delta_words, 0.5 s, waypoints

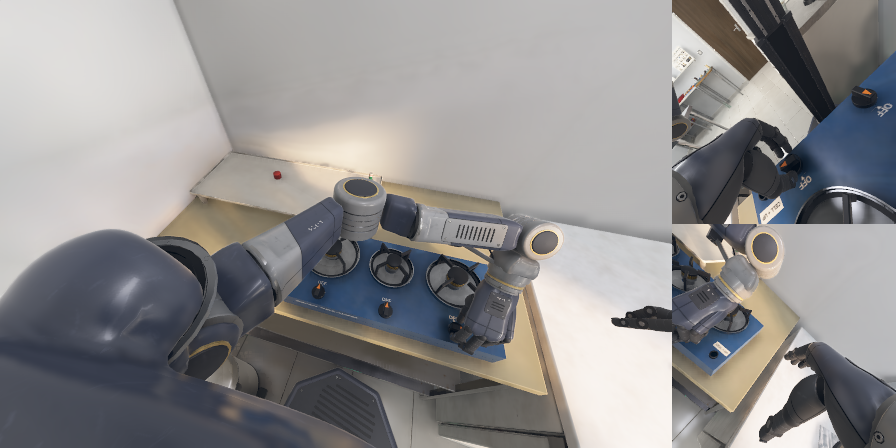R 464 386 55, 0 100 0, 14 0 99, 96, tips 15 -12 123, 21 106 124, 4 106 125, -13 107 122, -28 104 102. L 268 520 139, 0 100 0, 45 0 89, 27, tips 15 -26 124, 24 -68 125, 6 -68 125, -10 -40 66, -21 -39 60. Base. Head 28 50. Camera 611, 0 77 64, 100 0 0

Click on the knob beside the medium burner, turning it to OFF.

R left 1 up 1 away 1 tipaway 0 L left 1 down 1 away 2 tipaway 0 close 13t500494500i500507500m500507500r500500500l500500500 B500500500 E499500
